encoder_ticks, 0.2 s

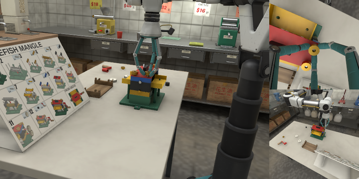R joints 85 44 -91 108 -94 85 -164, 447 -108 154, 0 3 -100, 67 74 2, 21, tips 0 -17 198, 14 8 199, -14 9 199. Torso joints 457. Base. Camera 823 756 413, -33 -88 -34, -94 33 6
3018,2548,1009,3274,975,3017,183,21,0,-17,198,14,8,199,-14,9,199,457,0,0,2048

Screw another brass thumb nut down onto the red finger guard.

3015,2549,1007,3277,969,3012,329,6,0,1,192,-11,-7,187,11,-7,188,458,0,0,2048
